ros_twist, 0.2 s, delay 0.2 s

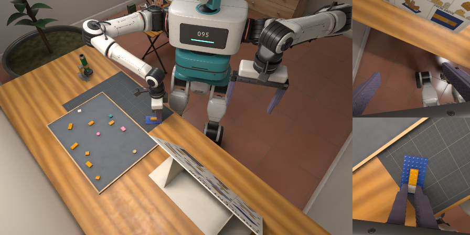R 385 -144 820, 0 0 -100, -96 -29 0, 15. L 462 214 1098, 0 0 -100, 0 -100 0, 128. Base. Camera 985 90 1665, -58 -15 -80, -24 97 0

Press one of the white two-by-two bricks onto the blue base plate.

right_twist: {linear: {x: 0.000, y: 0.000, z: -0.028}, angular: {x: 0.00, y: 0.00, z: 0.00}}
right_gripper: {position: 0.000}
left_twist: {linear: {x: 0.000, y: 0.000, z: 0.000}, angular: {x: 0.00, y: 0.00, z: 0.00}}
left_gripper: {position: 0.128}
cmd_vel: {linear: {x: 0.000, y: 0.000}, angular: {z: 0.00}}
